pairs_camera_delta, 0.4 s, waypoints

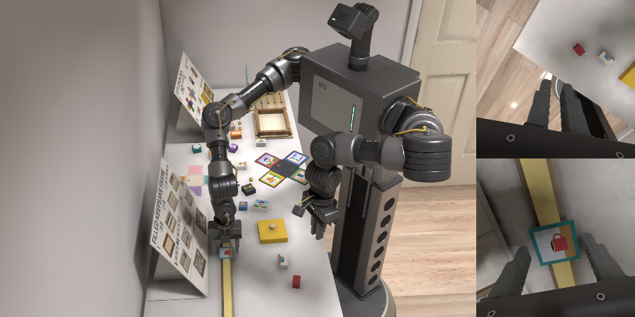R -42 315 1719, 2 79 61, 100 -4 2, 64. L 221 208 1390, 2 80 60, -43 -54 72, 13. Base. Camera 1321, -2 -80 -60

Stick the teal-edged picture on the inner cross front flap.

R: position x=+0 y=+7 z=+5 rotation rx=-0.2 ry=-0.1 rz=+0.1 | L: position x=+0 y=+0 z=+0 rotation rx=+0.0 ry=+0.0 rz=-0.1 | base forward=+0 left=+0 turn_left=+0.0
